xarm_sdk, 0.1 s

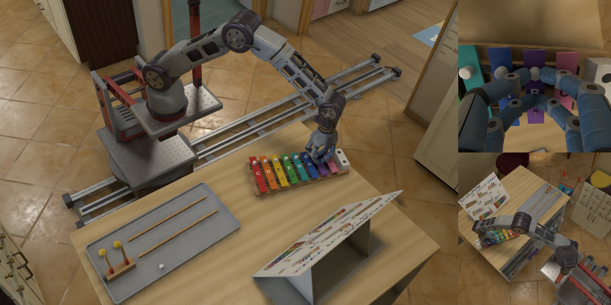R 884 323 56, 0 1 -100, 35 94 1, 7, tips 18 -11 145, 18 13 145, -18 4 145, -18 -5 145. Base. Camera 1509 -540 1204, -54 39 -75, 56 83 2
arm.set_servo_cartesian([884.3, 323.0, 56.4, 179.4, 0.1, 159.3])
arm.set_gripper_position(49)
arm.move_thumb(18.3, -10.6, 145.2)
arm.move_index(18.4, 12.7, 145.4)
arm.move_middle(-18.4, 4.3, 145.0)
arm.move_ring(-18.4, -5.5, 144.9)
base.move(0.0, 0.0, 0.0)

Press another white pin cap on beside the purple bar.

arm.set_servo_cartesian([884.3, 323.0, 57.3, 179.4, 0.2, 159.3])
arm.set_gripper_position(0)
arm.move_thumb(18.3, -10.7, 144.2)
arm.move_index(18.4, 11.6, 145.4)
arm.move_middle(-18.4, 3.3, 145.0)
arm.move_ring(-18.4, -4.5, 144.9)
base.move(0.0, -0.1, 0.0)
